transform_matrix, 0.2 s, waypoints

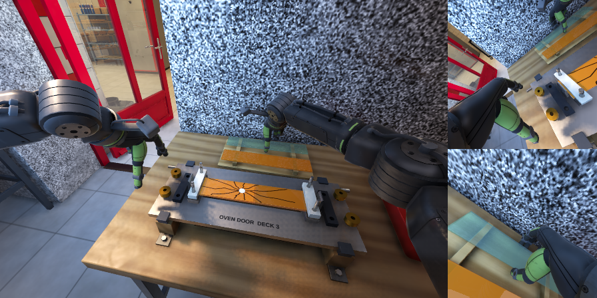R 700 -38 32, 1 1 -100, 100 -2 1, 51, tips 15 12 124, 24 78 125, 7 78 125, -10 42 56, -22 42 51. L 406 257 126, 0 0 -100, -100 0 0, 96, tips 15 12 123, 24 -106 124, 6 -107 125, -10 -40 66, -22 -39 59. Base. Camera 108 18 430, 79 15 -60, 18 -98 0
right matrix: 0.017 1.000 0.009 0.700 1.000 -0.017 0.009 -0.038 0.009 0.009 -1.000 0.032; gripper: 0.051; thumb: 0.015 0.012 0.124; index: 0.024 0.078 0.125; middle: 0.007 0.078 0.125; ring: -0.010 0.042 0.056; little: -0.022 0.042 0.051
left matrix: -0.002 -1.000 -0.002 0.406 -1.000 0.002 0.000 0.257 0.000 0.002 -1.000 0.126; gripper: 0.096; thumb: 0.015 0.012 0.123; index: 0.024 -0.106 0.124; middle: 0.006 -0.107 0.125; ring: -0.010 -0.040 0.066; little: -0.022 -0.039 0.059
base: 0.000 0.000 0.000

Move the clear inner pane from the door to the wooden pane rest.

right matrix: 0.017 1.000 0.009 0.701 1.000 -0.017 0.008 -0.038 0.008 0.008 -1.000 0.030; gripper: 0.049; thumb: 0.016 0.011 0.124; index: 0.024 0.079 0.126; little: -0.021 0.042 0.051
left matrix: 0.004 -1.000 -0.005 0.407 -1.000 -0.004 0.001 0.257 -0.001 0.005 -1.000 0.126; thumb: 0.015 0.013 0.123; index: 0.024 -0.105 0.125; little: -0.021 -0.039 0.059
